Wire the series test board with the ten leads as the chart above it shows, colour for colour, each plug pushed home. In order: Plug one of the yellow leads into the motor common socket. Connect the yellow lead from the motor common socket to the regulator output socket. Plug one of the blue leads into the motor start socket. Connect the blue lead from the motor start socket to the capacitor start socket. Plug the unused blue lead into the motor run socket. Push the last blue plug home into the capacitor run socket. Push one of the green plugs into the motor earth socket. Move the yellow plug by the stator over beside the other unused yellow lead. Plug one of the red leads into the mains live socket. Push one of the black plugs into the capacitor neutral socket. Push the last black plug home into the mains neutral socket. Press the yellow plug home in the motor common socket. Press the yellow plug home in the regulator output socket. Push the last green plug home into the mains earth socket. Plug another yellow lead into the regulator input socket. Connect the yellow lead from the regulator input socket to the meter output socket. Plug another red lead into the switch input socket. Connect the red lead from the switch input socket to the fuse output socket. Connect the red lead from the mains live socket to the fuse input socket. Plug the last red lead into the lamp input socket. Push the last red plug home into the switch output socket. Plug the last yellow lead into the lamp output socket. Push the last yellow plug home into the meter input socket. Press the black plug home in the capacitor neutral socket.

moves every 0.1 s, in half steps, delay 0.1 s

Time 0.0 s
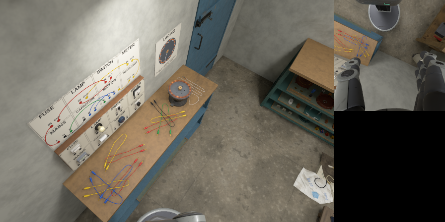C558 R437750242500600500478500402152t500408676i530590678m500590678r470590678e534683257

hold
Ri500503499r500503499
Ri500513494r500513494
Ri500520490r500520490
Ri500527483r500527483
Ri500521485r500521485
Ri500514489r500514489
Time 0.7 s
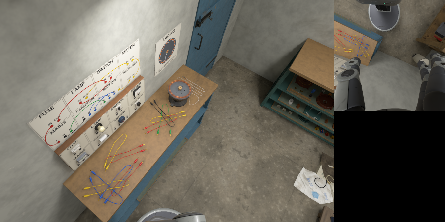C558 R437750242500600500478500402152t500407676i530615665m500590678r470615665e534683257

Ri500507494r500507494
hold
hold
B500500499
B500500495
B499500489
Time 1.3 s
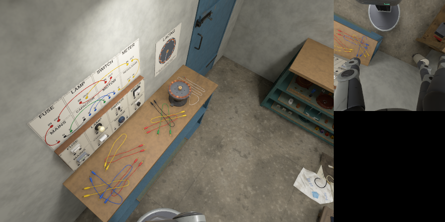C558 R437750242500600500478500402152t500407676i530625657m500590678r470625657e534683257

B499500483
B499500477
B499500472
B499500468
R501500502 B499500463
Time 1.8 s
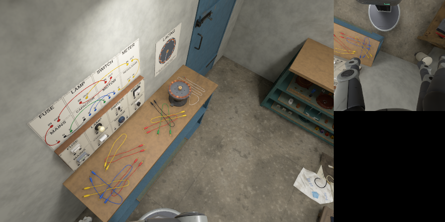C558 R437750249500600500471500404152t500407676i530625657m500590678r470625657e535683257

B498500458
B498500453
B498500449
B497500445
B497500441
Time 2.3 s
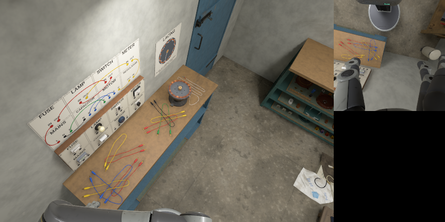C558 R439750266500600500455500411152t500407676i530625657m500590678r470625657e538683257

B497500437
B497500433
R501500502 B497500430
B497500427
B497500425
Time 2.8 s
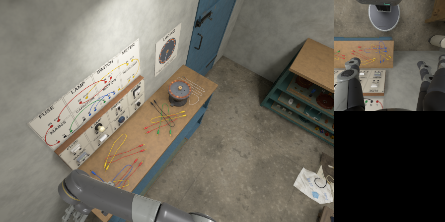C558 R448750289500600500435500424152t500407676i530625657m500590678r470625657e541683256

B497500422
B497500421
B496500419
B496500417
B496500416
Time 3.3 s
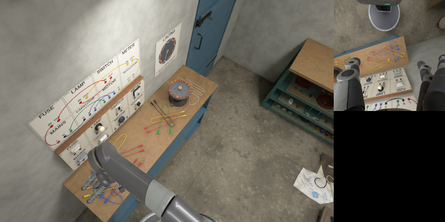C558 R466750313500600500415500447152t500407676i530625657m500590678r470625657e545683254

B497500416
B497500416
B496500416
B496500416
B496500417
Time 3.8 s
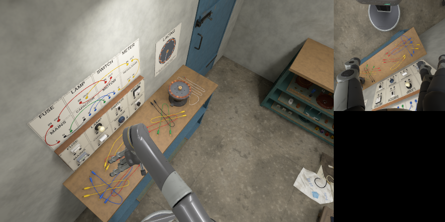C558 R492750332500600500403500477152t500407676i530625657m500590678r470625657e548683250

B496500418
B496500419
B497500421
B497500424
B497500426
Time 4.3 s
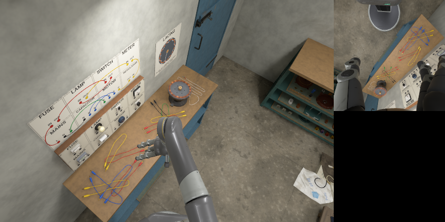C558 R522750341500600500400500509152t500407676i530625657m500590678r470625657e550683246

B497500429
B497500432
B497500436
B497500440
B497500444
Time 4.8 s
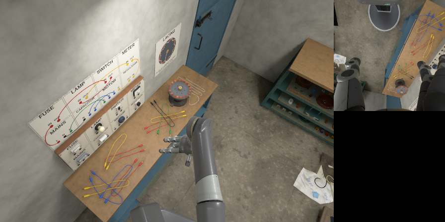C558 R549750341500600500406500535152t500407676i530625657m500590678r470625657e550683243

B497500448
B498500452
B498500457
B498500462
R498500501 B498500467
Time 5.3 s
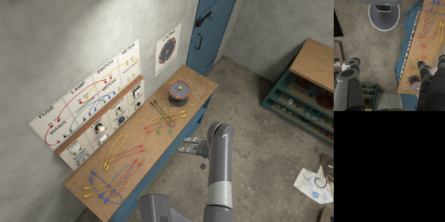C558 R568750337500600500415500553152t500407676i530625657m500590678r470625657e549683240

B499500472
B499500477
B499500482
B499500487
B500500493
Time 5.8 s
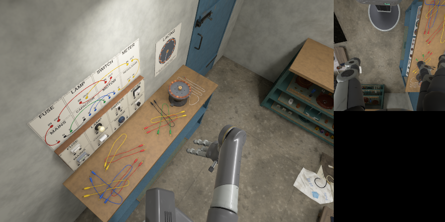C558 R577750333500600500421500561152t500407676i530625657m500590678r470625657e549683239

R498500501 B502500498
B508500500
B518500501
B530500502
B540500502
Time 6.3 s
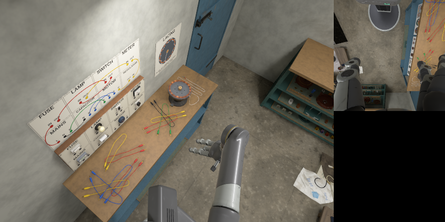C558 R580750335500600500422500562152t500407676i530625657m500590678r470625657e551683241

B548500502
B555500502
B560500502
B563500501
B565500501
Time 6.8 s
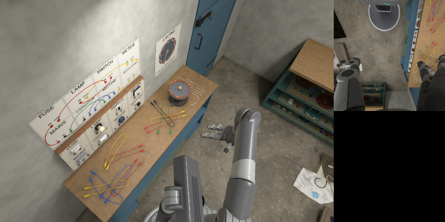C558 R598750357500600500422500562152t500407676i530625657m500590678r470625657e569683263

B565500500
B562500500
B557500500
B551500500
B543500500
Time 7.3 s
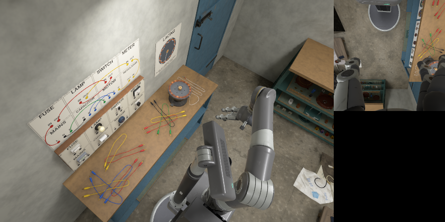C558 R619751385500600500422500562152t500407676i530625657m500590678r470625657e590683290

B533500500
B523500500
B512500500
B504500502
B501500507
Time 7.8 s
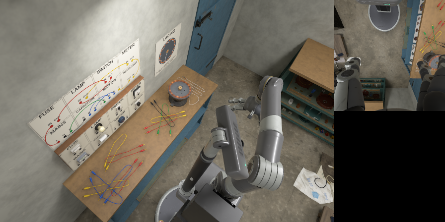C558 R629751398500600500422500562152t500407676i530625657m500590678r470625657e600683303

B501500516
B502500525
B503500534
B504500543
B505501551
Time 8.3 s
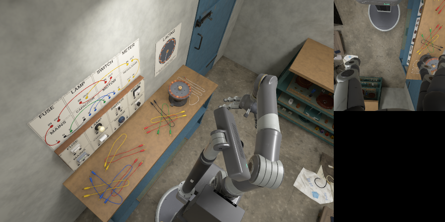C558 R623750401500600500417500556152t500407676i530625657m500590678r470625657e601683304

R498500501 B505501557
B506501562
B507501568
B507501573
B507501576
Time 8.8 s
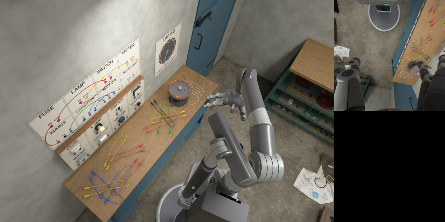C558 R601750408500600500407500536152t500407676i530625657m500590678r470625657e602683309

B508501578
B508501579
B507501579
B507501578
B508501577
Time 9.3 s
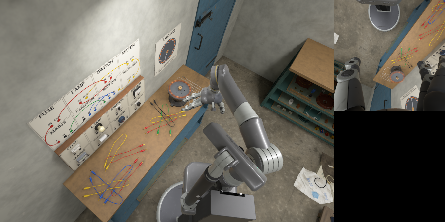C558 R572750410500600500400500506152t500407676i530625657m500590678r470625657e602683316

B507501574
B506501570
B506501565
B506501559
B505501553
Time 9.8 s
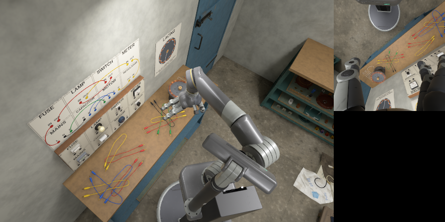C558 R545750403500600500402500478152t500407676i530625657m500590678r470625657e601683321

B504501546
B504501538
B503501530
R501500502 B502501521
B501501513
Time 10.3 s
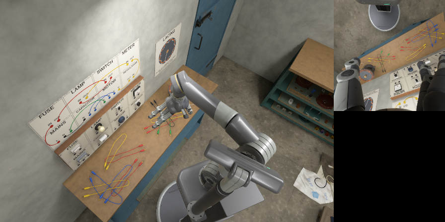C558 R530750396500600500408500462152t500407676i530625657m500590678r470625657e599683325

R503498501
hold
hold
hold
R497504499497504499500t500502500m500499500 B500500500
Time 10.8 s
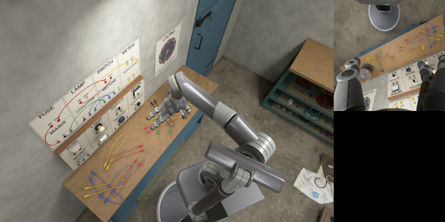C558 R529750395500600500408500460152t500407676i530625657m500590678r470625657e599683325

R494510500496510500500t500510500m500490500
R487518501493518498500t500512500m500488500
R483524500488526498500t500511499m500489499
R478530500486530497500t500509499m500490499
R477532501486532497500t500507500m500489500
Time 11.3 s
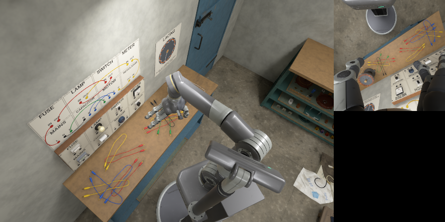C558 R526754394501600494404499473135t500419676i530625657m500578678r470625657e594682328

R476532499487534499500t500506500m500488500
R478532498487534501500t500506500m500488500
R480532497489534500500t500507500m500488500
R480534497490536502500t500508500m500488500
R478534498491536504500t500508499m500488500
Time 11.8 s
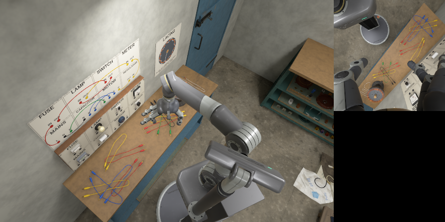C558 R520763394499598481400500505108t500429676i530625657m500560678r470625657e587682335

R478532498493534503500t500509499m500488496
R480534497493534503500t500509500m500488491
R480534497491534504500t500510500m500487484
R480532499490534506500t500510500m500488486
R480532499490536508500t500510500m500489492
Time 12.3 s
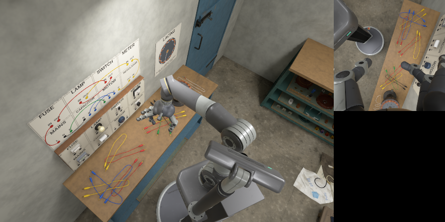C558 R513773393490596475408501539075t500441676i530625657m500539668r470625657e583682338

R480534499492536507500t500511493m500490497
R480534497492534507500t500512489m500488500
R480534497491534510500t500512485m500494500
R480532497491536510500t500513488m500495500
R480532499494536511500t500510492
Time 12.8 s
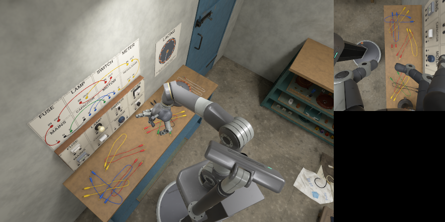C558 R507782392474592472426500567040t500460666i530625657m500523661r470625657e582682340

R481534497494534511500t500507497
R481534497494534511500t500505500
R480534497495536510500t500505501
R481532497498536512500t500507500
R481532495498536512500
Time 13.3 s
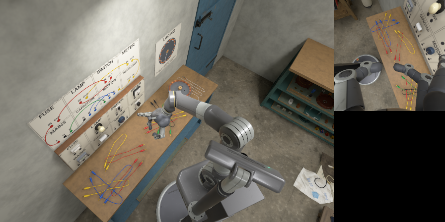C558 R501792392457587477453501588026t500471658i530625657m500520660r470625657e582682339

R481534495499536509500t500501499m500498499
R479536495498536507500t500503498i500496504m500492496r500496504
R476534494500536506500t500500499i500500501m500498499r500500501
R478534494500536506500t500504499i500496504m500495498r500496504
R478534494501536504500t500501501i500501499m500504502r500501499
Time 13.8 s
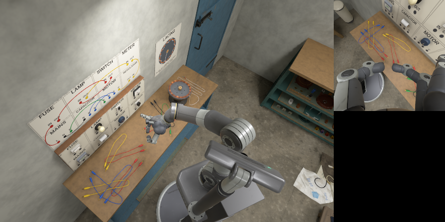C558 R494801391446584492486501599016t500476657i530623658m500516658r470623658e583682338

R479534495503536501500
R476534494501536497500
R478534494500536496500m500502501
R478532494500534496500
R481530495500532496500
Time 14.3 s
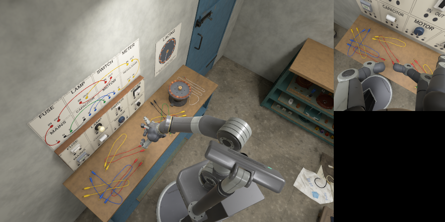C558 R488811390447584511522501598019t500478658i530624657m500519660r470624657e579683339

R481524497501526497500
R483518496502520499500
R488516496503518501500
R490518497503518501500
R486522497503524503500e461506487
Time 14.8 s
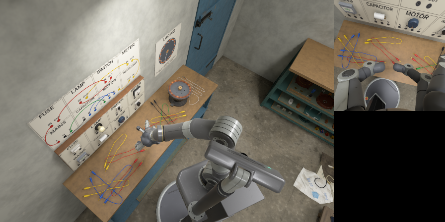C558 R484818389452585524544500590019t500477658i530624657m500520660r470624657e572684341

R481528495504530505500e449510486
R478534494507534506500
R476534492507530508500
R476532492507516508500
R476532492507498506500
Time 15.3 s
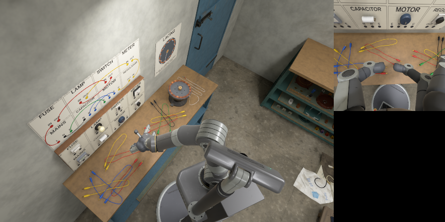C558 R479826388456581539566500575019t500477658i530624657m500520660r470624657e558687339

R470530490507482506500
R467528487507472506500
R469528486507466508500
R469528486508464510500
R471526488507464512500
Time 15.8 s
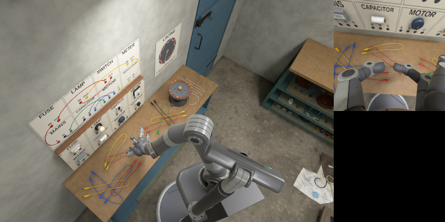C558 R470834385446576536553498585019t500477658i530624657m500520660r470624657e547692348

R474526489508466516500
R476526488509468518500
R476526488509470518500
R475526491509468518500
R472526489507468519500
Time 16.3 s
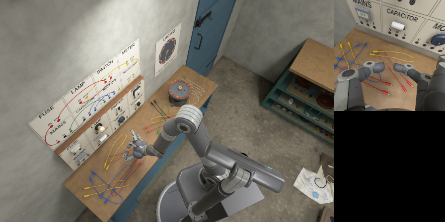C558 R462841382427564523525495597019t500477658i530624657m500520660r470624657e539702364

R472526489506466515500
R470528490506466510500
R468530489507464506500e479544540
R464532490506462504500e481542533
R461536489505462502500
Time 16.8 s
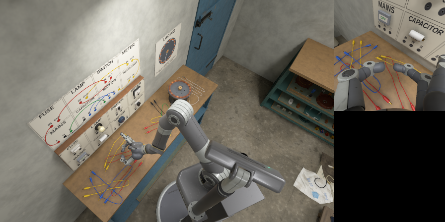C558 R453849377416555501494490599019t500477658i530624657m500520660r470624657e532715379

R461538487505462502500
R459540488505464502500
R459544488503464501500
R463552493503466501500e470560522
R472564500503470501500e467568519
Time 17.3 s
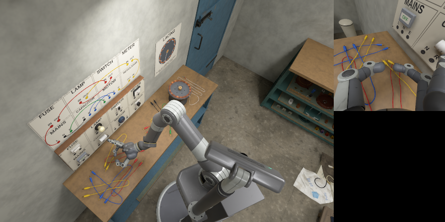C558 R441860372419553473460486591019t500477658i530624657m500520660r470624657e526729387

R484570504503474501500e469574521
R492572507503480501500
R497558508501486502500
R500538504500490500500
R500518504
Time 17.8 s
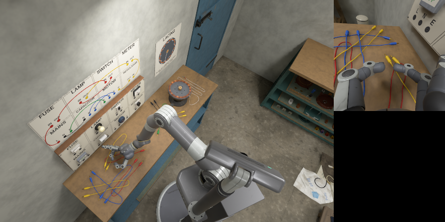C558 R437878373427552456441484579019t500477658i530624657m500520660r470624657e519748392

R501506502
R500502500
R500500500500500500500
hold
hold
